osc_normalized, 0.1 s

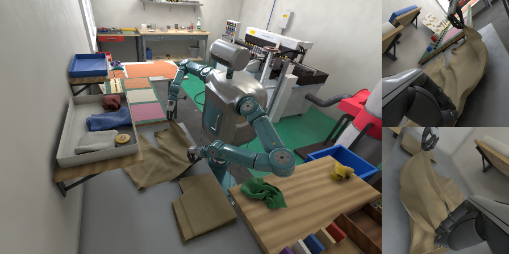R 342 -230 100, 6 8 -99, 62 78 10, 0, tips 15 38 126, 22 51 126, 5 47 126. L 345 198 98, 7 -11 -99, -55 83 -13, 0, tips 16 -32 123, 21 -42 123, 5 -42 123. Base. Camera 678 831 860, -35 -73 -59, -92 38 7

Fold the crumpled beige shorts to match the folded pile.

[0.010, -0.004, 0.063, 0.000, 0.001, 0.014, 1.00, 0.000, 0.000, 0.000, 0.000, 0.000, 0.000, 0.000, 0.000, 0.000, 0.005, -0.006, 0.031, 0.026, 0.002, -0.014, 1.00, 0.000, 0.000, 0.000, 0.000, 0.000, 0.000, 0.000, 0.000, 0.000, 0.000, 0.000, 0.000]
